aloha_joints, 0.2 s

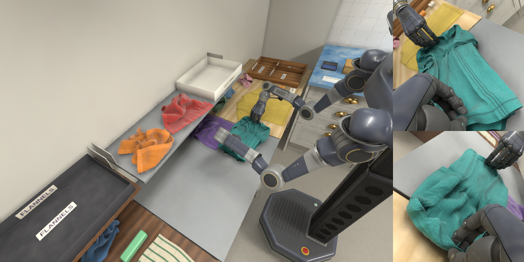R joints 21 32 0 57 39 -100 -104, 490 -241 36, 0 5 -100, 5 100 5, 0, tips 17 41 123, 22 56 126, 4 56 125, -13 51 122, -28 53 109. L joints 19 41 -42 58 63 -86 -83, 515 88 65, 0 0 -100, 12 99 0, 0, tips 16 -43 122, 21 -57 125, 4 -55 124, -13 -52 122, -27 -53 109. Torso joints 666. Base. Camera 247 786 978, 43 -56 -71, -84 -54 -8
[0.336, 0.723, -0.726, 1.004, 1.095, -1.496, -1.451, 0.00, 0.016, -0.043, 0.122, 0.021, -0.057, 0.125, 0.004, -0.055, 0.124, -0.013, -0.052, 0.122, -0.027, -0.053, 0.109, 0.361, 0.560, -0.006, 1.000, 0.676, -1.750, -1.814, 0.00, 0.017, 0.041, 0.123, 0.022, 0.056, 0.126, 0.004, 0.056, 0.125, -0.013, 0.051, 0.122, -0.028, 0.053, 0.109, 0.666, 0.000, 0.000, 0.000]

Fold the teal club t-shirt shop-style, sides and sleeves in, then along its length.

[0.336, 0.723, -0.726, 1.004, 1.095, -1.496, -1.450, 0.00, 0.017, -0.052, 0.118, 0.020, -0.048, 0.122, 0.004, -0.054, 0.123, -0.013, -0.051, 0.122, -0.027, -0.053, 0.109, 0.371, 0.566, 0.007, 1.005, 0.698, -1.782, -1.816, 0.00, 0.017, 0.054, 0.118, 0.021, 0.046, 0.122, 0.004, 0.052, 0.123, -0.013, 0.051, 0.122, -0.027, 0.053, 0.109, 0.666, 0.000, 0.000, 0.000]
